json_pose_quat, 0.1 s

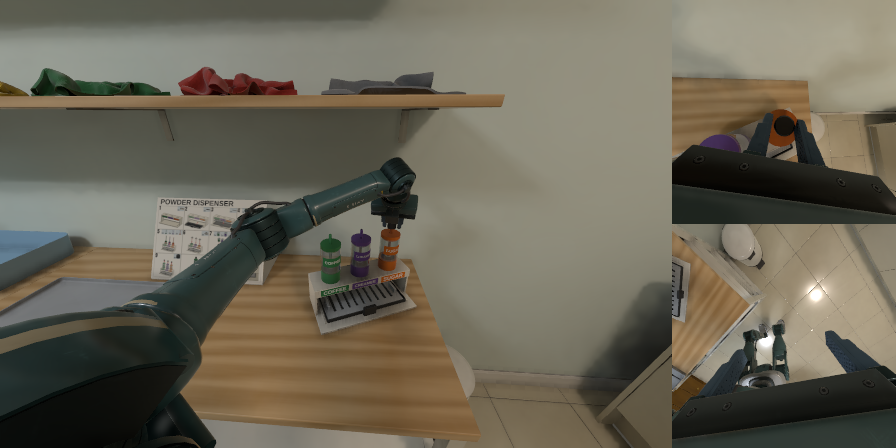R 404 -255 497, 0 0 -100, 0 -100 0, 110. L 684 246 260, 55 17 -81, 30 -95 0, 31. Base. Head 34 27. Camera 105 51 553, 74 50 -45, 56 -83 0
{"right": {"position": [0.404, -0.255, 0.497], "rotation": [0.000, -1.000, 0.000, 0.000], "gripper": 0.110}, "left": {"position": [0.684, 0.246, 0.260], "rotation": [0.045, -0.941, -0.144, -0.301], "gripper": 0.031}, "base": [0.000, 0.000, 0.000], "head": [0.597, 0.466]}

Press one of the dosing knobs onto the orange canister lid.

{"left": {"position": [0.684, 0.246, 0.263], "rotation": [0.044, -0.942, -0.146, -0.298], "gripper": 0.040}}
